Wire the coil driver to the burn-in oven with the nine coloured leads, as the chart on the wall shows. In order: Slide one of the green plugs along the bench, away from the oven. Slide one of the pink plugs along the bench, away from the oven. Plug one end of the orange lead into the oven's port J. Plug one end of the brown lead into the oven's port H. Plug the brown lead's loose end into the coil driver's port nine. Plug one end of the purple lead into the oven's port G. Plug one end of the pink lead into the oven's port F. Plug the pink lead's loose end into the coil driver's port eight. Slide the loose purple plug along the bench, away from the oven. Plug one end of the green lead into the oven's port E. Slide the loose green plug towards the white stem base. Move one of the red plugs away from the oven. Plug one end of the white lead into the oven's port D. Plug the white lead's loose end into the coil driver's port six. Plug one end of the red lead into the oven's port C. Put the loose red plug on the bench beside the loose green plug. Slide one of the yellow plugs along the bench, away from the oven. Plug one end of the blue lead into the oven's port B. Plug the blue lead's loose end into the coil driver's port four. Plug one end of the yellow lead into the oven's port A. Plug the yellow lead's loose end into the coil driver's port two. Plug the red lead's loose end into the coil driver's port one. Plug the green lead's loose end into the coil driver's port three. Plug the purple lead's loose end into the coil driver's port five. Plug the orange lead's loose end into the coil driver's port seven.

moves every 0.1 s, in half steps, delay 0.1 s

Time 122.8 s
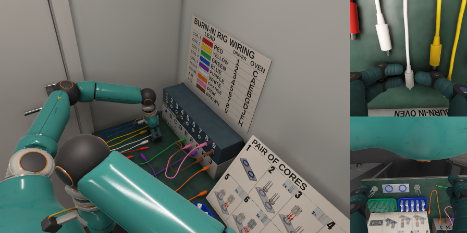C540 R471626309501600500447500585126t500425646i512574647m488574647e531583266 L484708464510599507454498589016t500517630i512484630m488484631e408634438

Lt500497500i500504501m500505500
L498504501t500502500i500504501m500505500
Lt500501499i500500501m500501499
L499506503t500495496i500503498m500504497
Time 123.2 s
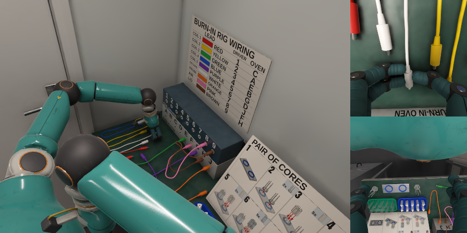C540 R471626309501600500447500585126t500425646i512574647m488574647e531583266 L484708464510599507454499589008t500514630i512489630m488489631e408634438

L499508503t500487493i500507496m500507495
Lt500485490i500510494m500511493
Lt500486491i500511495m500512493
L499506503
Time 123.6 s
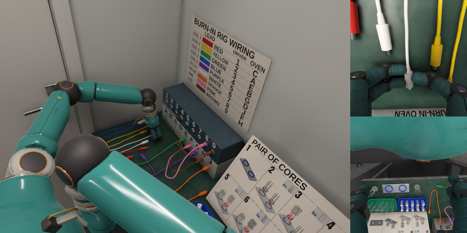C540 R471626309501600500447500585126t500425646i512574647m488574647e531583266 L484708464510599507454499589005t500512628i512489629m488490630e408634438

hold
L499508503t500486491
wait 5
L499484503
L501468504
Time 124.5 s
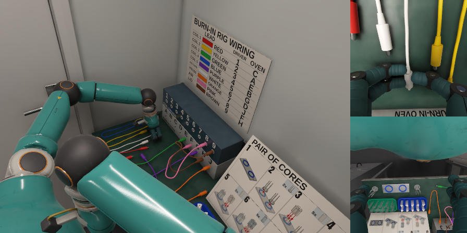C540 R471626309501600500447500585126t500425646i512574647m488574647e531583266 L484708464510599507454499589005t500512628i512490629m488490630e408634438

L521460509497500497500t500487492m500512494
L540462515493502494500t500490494i500508496m500510495
L554470497491502493500
L559482474491502493500m500510495
